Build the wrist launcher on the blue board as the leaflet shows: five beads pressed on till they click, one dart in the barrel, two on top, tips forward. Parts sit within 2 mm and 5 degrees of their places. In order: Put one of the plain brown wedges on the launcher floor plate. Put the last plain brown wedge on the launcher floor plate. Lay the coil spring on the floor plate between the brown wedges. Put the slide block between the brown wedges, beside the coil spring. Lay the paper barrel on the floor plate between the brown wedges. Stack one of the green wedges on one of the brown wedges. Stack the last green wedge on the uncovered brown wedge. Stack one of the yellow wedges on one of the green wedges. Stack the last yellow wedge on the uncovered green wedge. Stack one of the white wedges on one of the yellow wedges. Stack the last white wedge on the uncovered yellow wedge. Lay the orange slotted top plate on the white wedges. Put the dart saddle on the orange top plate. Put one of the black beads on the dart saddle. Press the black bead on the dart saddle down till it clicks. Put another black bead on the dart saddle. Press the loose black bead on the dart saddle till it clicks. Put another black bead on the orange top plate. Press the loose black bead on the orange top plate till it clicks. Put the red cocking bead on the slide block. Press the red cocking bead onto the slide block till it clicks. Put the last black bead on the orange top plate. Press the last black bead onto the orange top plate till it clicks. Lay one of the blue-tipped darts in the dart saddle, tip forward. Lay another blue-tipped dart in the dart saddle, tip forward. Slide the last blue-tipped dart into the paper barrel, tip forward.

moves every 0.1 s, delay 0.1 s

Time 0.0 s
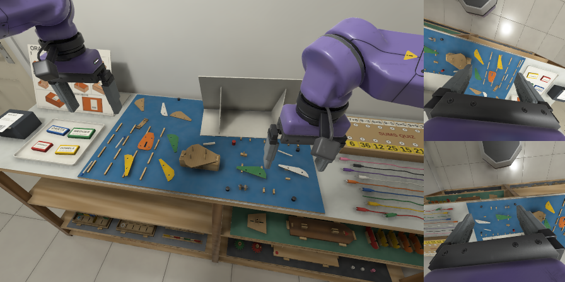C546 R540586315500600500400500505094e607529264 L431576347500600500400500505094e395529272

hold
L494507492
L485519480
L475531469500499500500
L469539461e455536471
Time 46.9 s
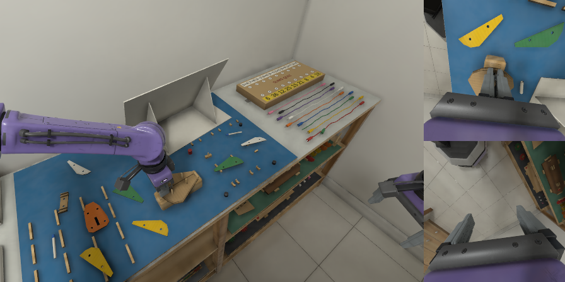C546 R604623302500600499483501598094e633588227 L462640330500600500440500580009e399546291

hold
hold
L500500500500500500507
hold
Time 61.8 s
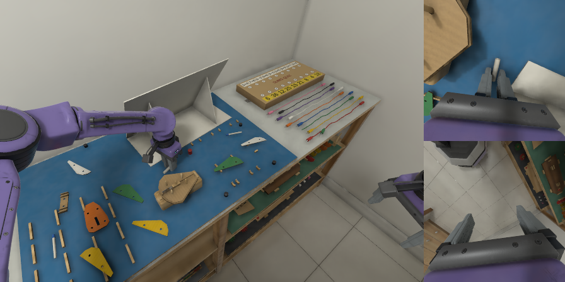C546 R604623302500600499483501598094e633588227 L461654364500600500418500557017e416559305

hold
hold
hold
L500500500500500499497
hold
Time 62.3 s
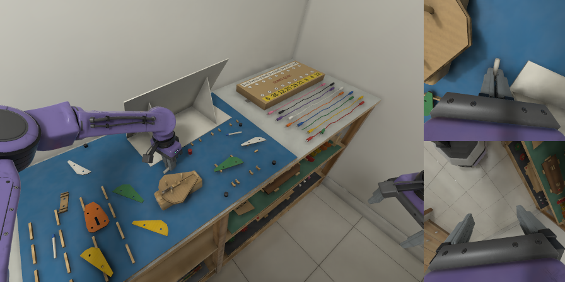C546 R604623302500600499483501598094e633588227 L461654364500600500418500557009e416559305

L500500500500500500497
L500500500500500500497
L500500500500500500497
L500500500500500500497
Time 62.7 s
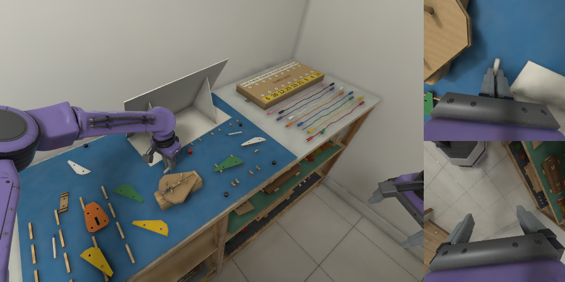C546 R604623302500600499483501598094e633588227 L461654364500600500418500557009e416560305

L500500500500500500497
L500495500500500500497
L500486500500500500497
L500474500500500500497
L500465500500500500497
L506461493500503500497
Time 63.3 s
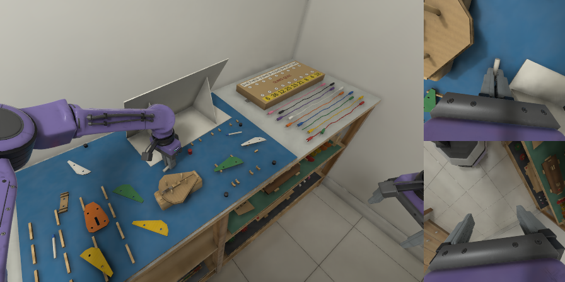C546 R604623302500600499483501598094e633588227 L461649364500600500418500557009e415556304

L518461481500507500497e496478490
L532466467500514500497e499478491
L542472457500521500500e503480492
L544479455499523500500e507483495
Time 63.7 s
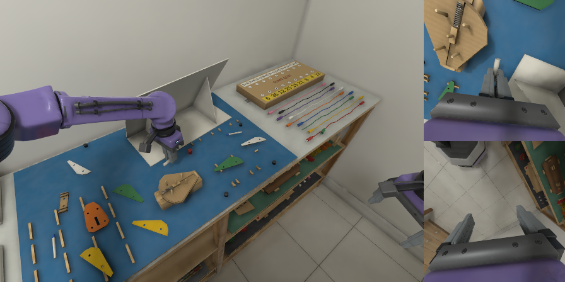C546 R604623302500600499483501598094e633588227 L467636358500600501424500565009e414548300

L540487459499519500500e510487497
L530493469499513500500e509491499
L517498482e506496500
hold
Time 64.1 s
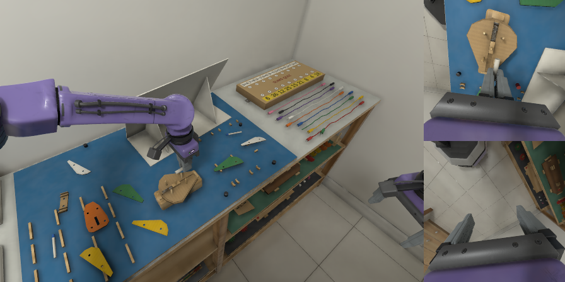C546 R604623302500600499483501598094e633588227 L480632345500600500440500580009e417544300

hold
L500500500500500500497
L500500500500500500497
L500500500500500500497
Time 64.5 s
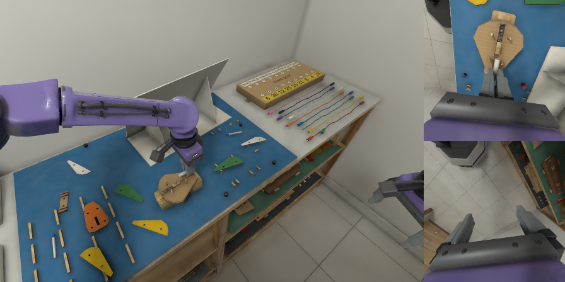C546 R604623302500600499483501598094e633588227 L481632344500600500440500580009e417544300

L500500500500500500497
L500500500500500500497
L500500500500500500497
L500500500500500500497
L500500500500500500497
L500500500500500500497
L500500500500500500497
L500501500500500500497
L500510499500500500497
L500519499500500500497
L500524499
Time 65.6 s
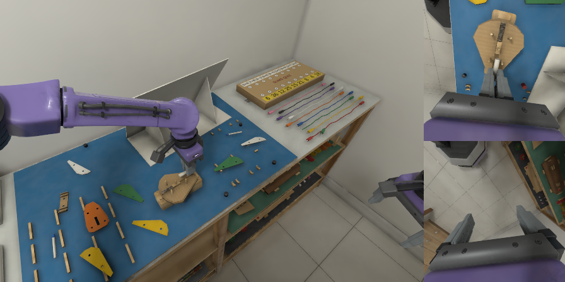C546 R604623302500600500483501598094e633588227 L481635344500600500440500580009e418545301

L500522499
L500514500501500500497
L499507499501500500497
L500502500501500500497
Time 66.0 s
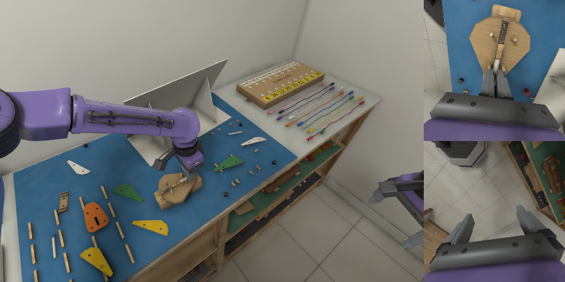C546 R604623302500600499483501598094e633588227 L481640344500600500440500580009e419547302

L499500500500500500497
L500500500
L500500500500500500507
hold
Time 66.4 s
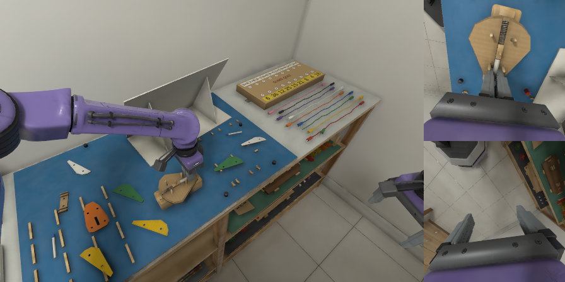C546 R604623302500600499483501598094e633588227 L481640344500600500440500580016e419547302

hold
hold
L500500500500500500491
hold
hold
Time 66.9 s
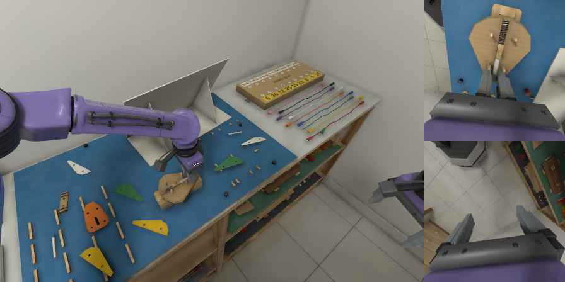C546 R604623302500600499483501598094e633588227 L481640344500600501440500580008e419547302

hold
L499499499500500500497
hold
L499499499500500500497
L499499499
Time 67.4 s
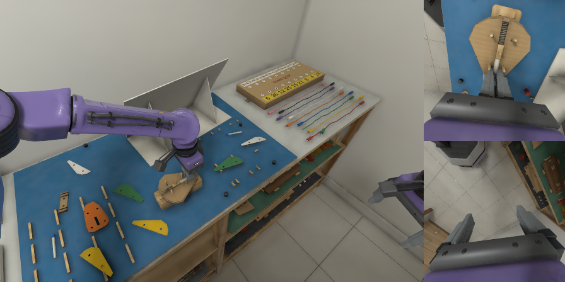C546 R604623302500600499483501598094e633588227 L481640344500600500440500580009e419547302

L499500499
hold
L499501500
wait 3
L500500500500500500507
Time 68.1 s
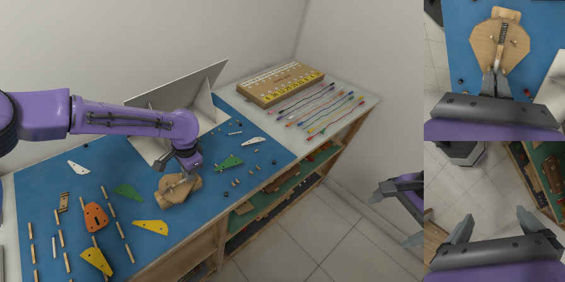C546 R604623302500600499483501598094e633588227 L480640344500600500440500580009e418547302

hold
hold
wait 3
L500500500500500500491
hold
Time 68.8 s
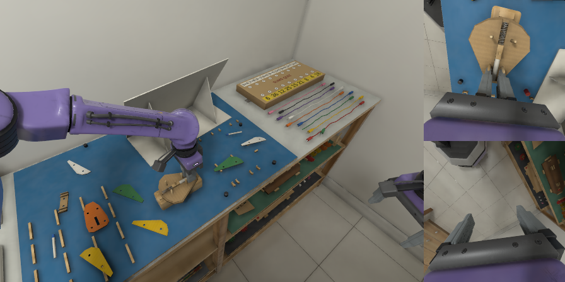C546 R604623302500600499483501598094e633588227 L481640344500600500440500580011e418547302

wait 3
L500499499500500500497
L500499500
L501499500500500500497
hold
